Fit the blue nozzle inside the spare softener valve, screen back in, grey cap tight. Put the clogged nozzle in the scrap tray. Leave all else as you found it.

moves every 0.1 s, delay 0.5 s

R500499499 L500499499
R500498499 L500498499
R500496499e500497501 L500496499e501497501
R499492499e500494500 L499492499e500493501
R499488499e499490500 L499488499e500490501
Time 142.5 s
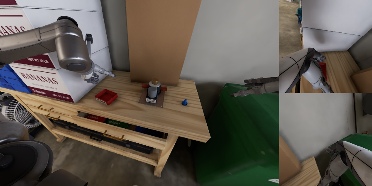C539 R601557330461560570586496551104t509490633i525612635m507613635r489613631e649578232 L453562365548564560588465467104t509510633i525388635m506387635r489387631e370529311

R500485498e500487500 L500485499e501487502
R500483499e500484501 L500482499e501484502
R500479499e500480501 L500479499e501481502
R499475499e500477502 L500476499e501479502
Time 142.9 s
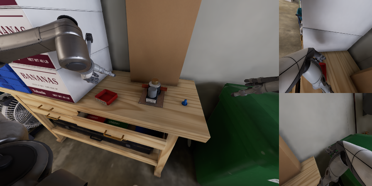C539 R601557330461560570586496551104t509490633i525612635m507613635r489613631e649578233 L453562365548564560588465467104t509510633i525388635m506387635r489387631e370529311

R499472499e500476503 L500473499e501479502
R500474499e500477502 L499474499e501478501
R500477499e500478500 L499476499e501479501
R500478499e500480500 L500478498e501480501
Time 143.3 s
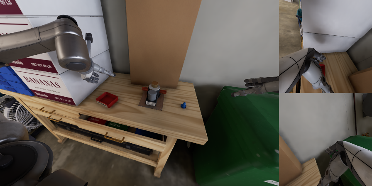C539 R601557330461560570586496551104t509490633i525612635m507613635r489613631e649578233 L453562365548564560588465467104t509510633i525388635m506387635r489387631e370529311

R500478499e500480501 L500479499e501480502
R500478499e500480501 L500479499e501480502
R499480499e500481500 L500479499e501481502
R499479498e500481501 L500479499e501481501
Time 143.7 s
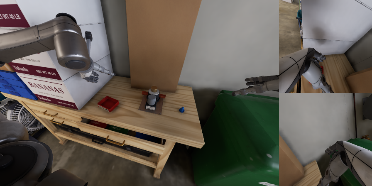C539 R601555330461561570586496551104t509490633i525612635m507613635r489613631e649577233 L453560365548564560588465467104t509510633i525388635m506387635r489387631e370529311

R500481498e500483501 L499481499e501483501
R500483499e499484500 L499483499e500484501
R500480499e499482500 L500481499e501482502
R499478499e500480501 L500478499e501480502
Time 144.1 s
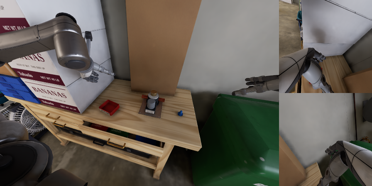C539 R601555330461560570586496551104t509490633i525612635m507613635r489613631e649577233 L453560365548564560588465467104t509510633i525388635m506387635r489387631e370529311

R500479499e500480501 L500479498e501481502
R500480499e500481501 L499480498e501482502
R500480499e499481501 L500479499e501481502
R499479499e499481501 L500479499e501480502
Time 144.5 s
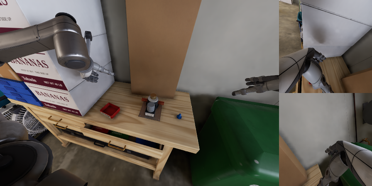C539 R601555330461560570586496551104t509490633i525612635m507613635r489613631e649577233 L453561365548564560588465467104t509510633i525388635m506387635r489387631e370529311

R499478498e500480501 L500478499e501479502
R500478498e500480500 L499478499e501480501
R500479499e500481500 L499479499e501481501
R500480499e500481501 L500480498e501481502
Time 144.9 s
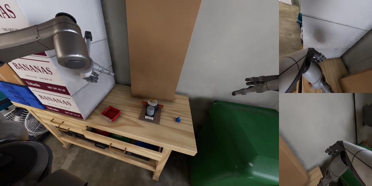C539 R601555330461561570586496551104t509490633i525612635m507613635r489613631e649577233 L453560365548564560588465467104t509510633i525388635m506387635r489387631e370529311

R500480499e500482501 L500480498e501482502
R500480499e500482501 L500480499e501483502
R499480499e500482501 L499481499e501483502
R499479498e499481501 L499480499e501481502
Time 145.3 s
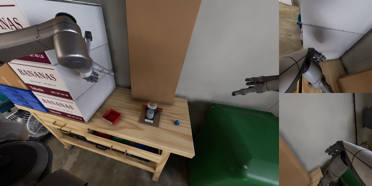C539 R601555330461560570586496551104t509490633i525612635m507613635r489613631e649577233 L453560365548564560588465467104t509510633i525388635m506387635r489387631e370529311

R499478498e499480500 L500478499e501479502
R500477499e500478500 L500477498e501478502
R500477499e500478501 L500476498e501479502
R500477498e500479501 L500477499e501480502
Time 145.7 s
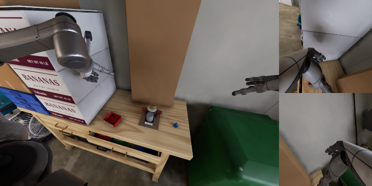C539 R601555330461560570586496551104t509490633i525612635m507613635r489613631e649577233 L453560365548564560588465467104t509510633i525388635m506387635r489387631e370529311

R500479498e500481501 L500479499e501481502
R500480499e500482501 L499480499e501482502
R499480499e499481501 L499480499e500481502
R499478499e499479501 L499478499e501479502
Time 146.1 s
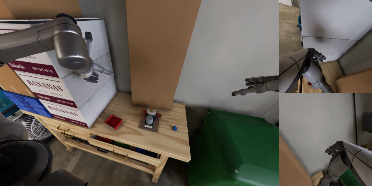C539 R601555330461560570586496551104t509490633i525612635m507613635r489613631e649577233 L453561365548564560588465467104t509510633i525388635m506387635r489387631e370529311

R499478498e499479500 L500478498e501479502
R500480498e499481499 L500480498e501480502
R500484499e499485499 L500484499e501482502
R500488499e499489500 L500488499e501487502
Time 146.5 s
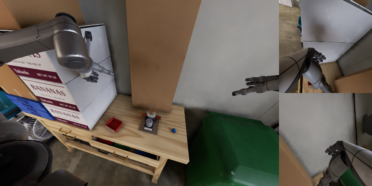C539 R601555330461560570586496551104t509490633i525612635m507613635r489613631e649577233 L453561365548564560588465467104t509510633i525388635m506387635r489387631e370529310

R500492499e500493501 L500492499e501492502
R500495499 L499495499e501497501
hold
hold
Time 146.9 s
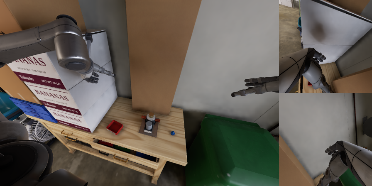C539 R601557330461560570586496551104t509490633i525612635m507613635r489613631e649578232 L453562365548564560588465467104t509510633i525388635m506387635r489387631e370529311

hold
L500498498
Lr500509501
Lr499540495
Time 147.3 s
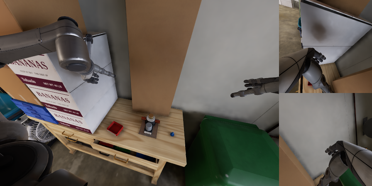C539 R601557330461560570586496551104t509490633i525612635m507613635r489613631e649578232 L453562365548564560588465467104t509510633i525388635m506387635r489387631e370529310

Li501500500r500565467
Lr500553446
Lr502524454
Lr501504477
Lr501501493
Lr500499495
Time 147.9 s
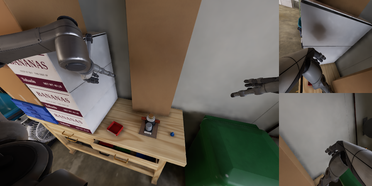C539 R601557330461560570586496551104t509490633i525612635m507613635r489613631e649578232 L453562365548564560588465467104t509510633i525388635m506387635r488418629e370529310

L501503498499501500500t501495501i500504501m500503500
L503510497496503499500t501491501i500508501m500507500
L507522494492506497500t502489500i500510500m500510500
L511535490487510495500t502490500i500509499m500510500
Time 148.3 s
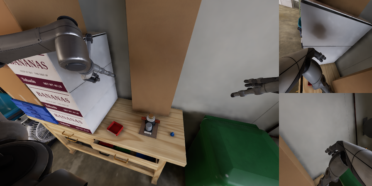C539 R601557330461560570586496551104t509490633i525612635m507613635r489613631e649578232 L453562365548564560588465467104t509510633i526388635m506387635r489457575e370529310

L515545486483513491500t502491500i500509500m500510500
L518550481481515488500t501496500i500504500m500505500
L522550476481515483500t501496500i500505500m500505500
L525548472481514478500t500496500i500501500m500502500
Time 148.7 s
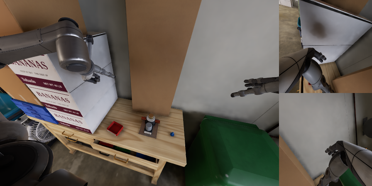C539 R601557330461560570586496551104t509490633i525612635m507613635r489613631e649578232 L454565364550566556586463466093t510503634i526395636m506393635r489456572e369530310

L527542471482512473500t501482499i499508500m500509499r500500497
L528535474485507468500t500499500i500501500m500502500r500501500
L525524482489500464500r500500501
L519515492494493463500t499508500
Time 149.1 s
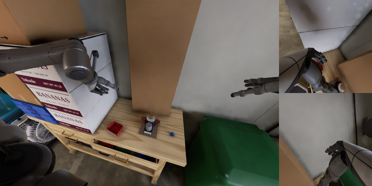C539 R601557330461560570586496551104t509490633i525612635m507613635r489613631e649578232 L462585357568568528573443462073t511493634i526404636m506403635r489456572e366535306

L510508505499485465500
L500505516502478467500
L493503522504473471500t500501500
L486503524505470476500
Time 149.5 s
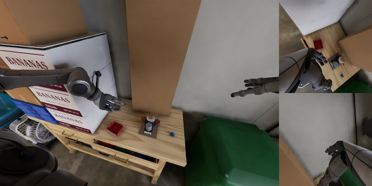C539 R601557330461560569586496551104t509490633i525612635m507613635r489613631e649578232 L476601345593537504537411472060t513485634i525409636m506409635r489457571e362541301

L480504528505467481500
L476509529503463483500
L478512529500460485500
L487516526496462488500
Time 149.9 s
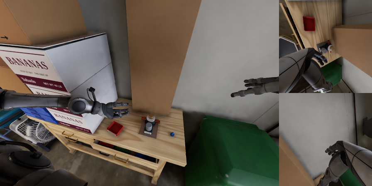C539 R601557330461560570586496551104t509490633i525612635m507613635r489613631e649578232 L479603349596489526495403477067t512490634i526407635m506407635r489456572e359551299

L501517523492467490500
L516518522490473493500
L530518522487479496500
L543517522485484498500
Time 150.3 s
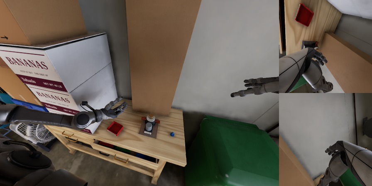C539 R601557330461560570586496551104t509490633i525612635m507613635r489613631e649578232 L470605363566463566483408465068t512491634i526407635m506407635r489456572e362566302

L552516521483488500500
L556516521481491504500
L557518521479493507500
L555521519476495509500e573498537
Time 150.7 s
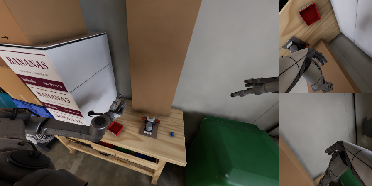C539 R601557330461561570586496551104t509490633i525612635m507613635r489613631e649578232 L471612375527466590487406469068t512491634i526407635m506407635r489456572e378592314

L551526516471496511500e570488534
L544532512465496514500
L535538504459497514500
L523541493454498512500
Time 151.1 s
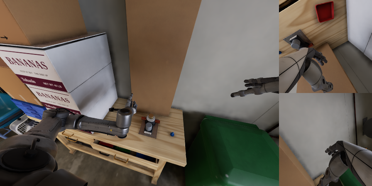C539 R601557330461561570586496551104t509490633i525612635m507613635r489613631e649578232 L491621385512491599493401491068t512491634i526407635m506407635r489456572e407603330

L512542482452498508500
L506539472451498504500e536491504
L502534466452498500500e529488504
L499526464456497496500e522489504
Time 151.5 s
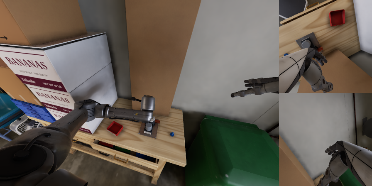C539 R601557330461561570586496551104t509490633i525612635m507613635r489613631e649578232 L512636392502536593511407535068t512491634i526407635m506407635r489456572e436599341

L498518467463497494500e517495501
L499510476474497494500e513497500
L499505485485498496500e509496500
L498501493493499498500
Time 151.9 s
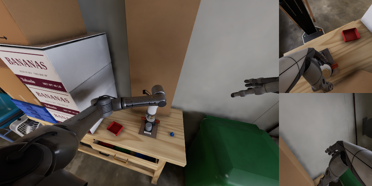C539 R601557330461560570586496551104t509490633i525612635m507613635r489613631e648578232 L517656381493587549518453586068t512491634i526407635m506407635r489456572e451595343

hold
hold
hold
hold
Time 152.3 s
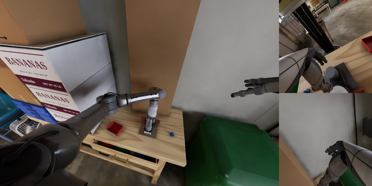C539 R601557330461560570586496551104t509490633i525612635m507613635r489613631e648578232 L518664368499600503513497599068t512491634i526407635m506407635r489456572e455593343

hold
L497499499
hold
L497499499
hold
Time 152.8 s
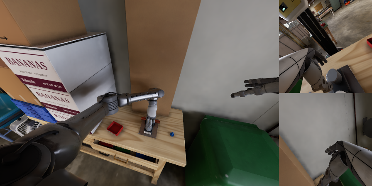C539 R601557330461560570586496551104t509490633i525612635m507613635r489613631e648578232 L517664367500600500513500599068t512491634i526407635m506407635r489456572e456593344

hold
hold
Le505512494
Le507522489
Le509524486
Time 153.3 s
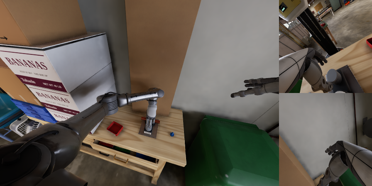C539 R601557330461560570586496551104t509490633i525612635m507613635r489613631e648578232 L517664367500600500513500599068t512491634i526407635m506407635r489456572e455593344

R498498499 Le511521486
Le510515490
hold
hold
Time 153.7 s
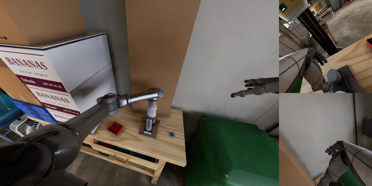C539 R601557330461560570586496551104t509490633i525612635m507613635r489613631e648578232 L517664367500600500513500599068t512491634i526407635m506407635r489456572e455598341

R498499499 L499500499
L500506499501500500500e505496501
L500513498t500498500i500502500m500502500e506493504
L500520499t501495500i500505500m500505500e508491504
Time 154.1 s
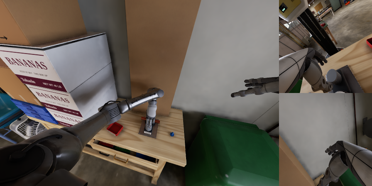C539 R601557330461560570586496551104t509490633i525612635m507613635r489613631e648578232 L517664367500600499513500599068t512491634i526407635m506407635r489456572e458605337

L500525499e511492503
L499523499t501495500i500505500m500505500e512494503
L498517499501500500500t501496500i500505500m500505500e510497501
L498508499t501496500i500505500m500505500
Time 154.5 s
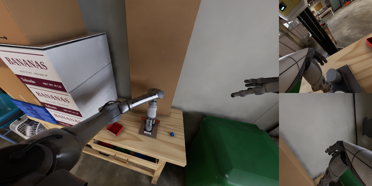C539 R601557330461560570586496551104t509490633i525612635m507613635r489613631e649578232 L517667367500600500513500599067t512491634i526407635m506408635r489456572e458604338

Lt501496500i500505500m500505500
Lt501496500i500505500m500505500
Lt501496500i500505500m500505500
Lt499500500i500501500m500501500
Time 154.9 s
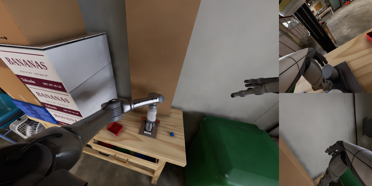C539 R601557330461560570586496551104t509490633i525612635m507613635r489613631e648578232 L517677367499600500513500599054t513485634i526414635m506414635r489456572e461601339

Lt501487498i499506499m500506498r500500498
Lt502473494i499513497m500512496r500500497
Lt503465490i498518496m500517494r500500497
Lt503466490r500500497
Lt503465489i498519495m500518494r500500497
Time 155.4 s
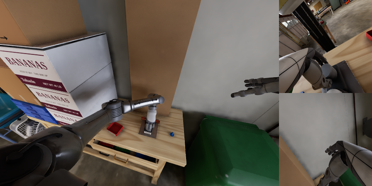C539 R601557330461560570586496551104t509490633i525612635m507613635r489613631e648578232 L517677367500600501513499599047t513482634i526419636m506419636r489456572e461601339

Lt503465489r500500497
Lt503465489r500499497
Lt503465489r500499497
L499498498t503465489r500499497
Lt503465489r500499497
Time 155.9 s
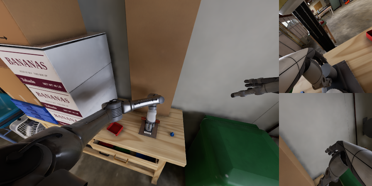C539 R601557330461560570586496551104t509490633i525612635m507613635r489613631e648578232 L517677367500600501512499599043t514479634i526420635m506420635r489456567e461601338

Lt503465489
Lt503465489r500499498
Lt503465489
L499498498500494500500t503465489
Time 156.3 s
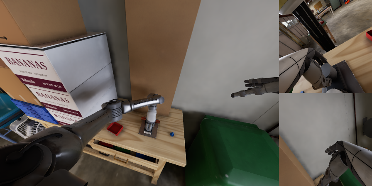C539 R601557330461560570586496551104t509490633i525612635m507613635r489613631e648578232 L517677367500600501512499599042t514479634i526421635m507420635r489455563e461602338

L499498498500483500500t503465489
L498498498500469500500t503465489
L498498499500456499500t503465489i496518496
L498498499500447499500t503464489
